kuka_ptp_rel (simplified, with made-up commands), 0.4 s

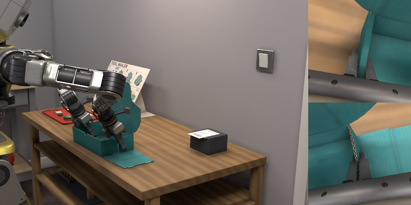R joints 81 43 -115 111 -140 60 -92, 461 -168 834, 47 0 -88, 2 -100 0, 2. L joints 82 25 -118 108 -142 67 -76, 447 81 825, 50 1 -86, 1 -100 -1, 10. Torso joints 438. Base. Camera -422 -1635 1423, 56 79 -23, 82 -58 1

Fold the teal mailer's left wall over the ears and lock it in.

R: PTP_REL {A1 0.02, A2 -0.02, A3 0.01, A4 -0.04, A5 0.06, A6 -0.01, A7 -0.04}
R: GRIP(0.0)
L: PTP_REL {A1 -0.42, A2 -0.11, A3 -0.18, A4 -0.69, A5 -0.08, A6 -0.73, A7 -0.25}
L: GRIP(8.2)
